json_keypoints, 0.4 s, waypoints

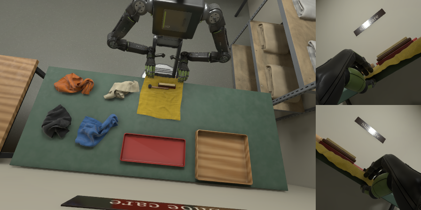R 307 -107 -3, 86 8 -50, 50 5 86, 18, tips 15 28 125, 21 60 126, 4 62 125, -12 62 121, -27 67 109. L 316 101 1, 86 -7 -50, -50 3 -86, 16, tips 15 -29 125, 21 -60 126, 4 -59 126, -13 -61 122, -28 -61 109. Base. Camera 899 -91 1005, -34 4 -94, -9 99 8
{"right": {"points": [203.3, -116.7, 56.9, 297.1, -107.9, -19.8, 316.2, -106.1, 13.1], "thumb": [15.5, 27.9, 124.5], "index": [20.6, 60.3, 125.8], "middle": [4.2, 61.8, 125.2], "ring": [-12.3, 62.5, 121.4], "little": [-27.3, 66.7, 109.3]}, "left": {"points": [212.1, 109.3, 61.4, 306.6, 102.0, -14.3, 324.5, 100.9, 16.4], "thumb": [15.3, -28.9, 124.6], "index": [20.7, -59.9, 125.8], "middle": [3.8, -58.9, 126.2], "ring": [-12.5, -60.8, 121.9], "little": [-28.0, -60.9, 109.0]}, "base": [0.0, 0.0, 0.000]}

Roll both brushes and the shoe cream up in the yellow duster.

{"right": {"points": [197.1, -116.8, 57.9, 295.2, -107.5, -11.6, 306.3, -106.5, 7.8], "thumb": [14.5, 35.9, 124.5], "index": [20.6, 49.8, 125.4], "middle": [4.2, 53.8, 125.2], "ring": [-12.3, 54.4, 121.5], "little": [-27.3, 58.5, 109.3]}, "left": {"points": [207.5, 109.7, 62.2, 305.9, 102.2, -6.8, 315.9, 101.6, 10.4], "thumb": [15.4, -37.3, 124.6], "index": [20.7, -49.5, 125.6], "middle": [3.7, -50.3, 125.7], "ring": [-12.6, -51.2, 121.9], "little": [-27.1, -52.9, 109.1]}, "base": [0.0, 0.5, 0.000]}
